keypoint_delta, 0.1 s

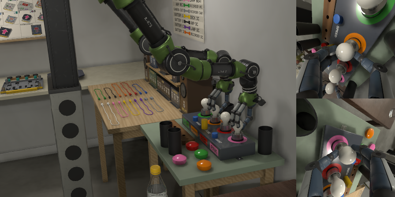R 347 593 1444, -37 88 -28, -70 -47 -54, 32, tips 0 -24 145, 12 21 145, -12 29 147. L 287 590 1656, -40 88 -24, 76 47 45, 34, tips 0 26 144, 12 -28 147, -12 -23 146. Base. Camera 713, -2 30 95, 100 6 0

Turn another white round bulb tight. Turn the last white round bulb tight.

R497500503487493494507507512t500513496i500498500m500483495 L498500503487492493510506507t500488497i500515496m500505499 B500500500
